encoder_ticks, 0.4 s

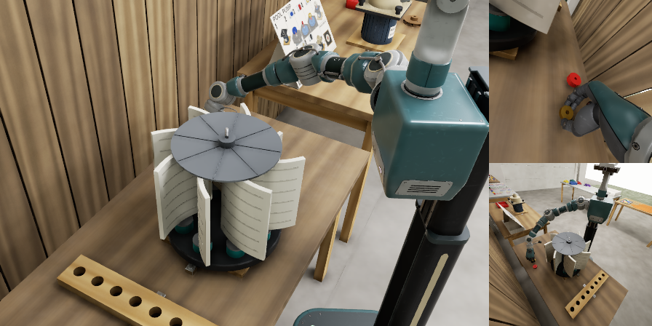R joints 49 58 -78 45 136 -40 -78, 548 -469 715, 0 0 -100, 84 54 0, 24, tips 15 25 124, 24 65 126, 6 64 125, -10 41 64, -21 39 58. Torso joints 709. Base. Camera 416 863 1801, -2 -76 -64, -100 -1 4
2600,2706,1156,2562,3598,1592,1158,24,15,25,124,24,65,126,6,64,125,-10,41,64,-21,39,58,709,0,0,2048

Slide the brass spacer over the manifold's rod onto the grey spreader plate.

2631,2757,1140,2650,3556,1600,1225,8,16,41,121,23,56,124,6,57,123,-10,41,59,-21,39,54,709,0,0,2048
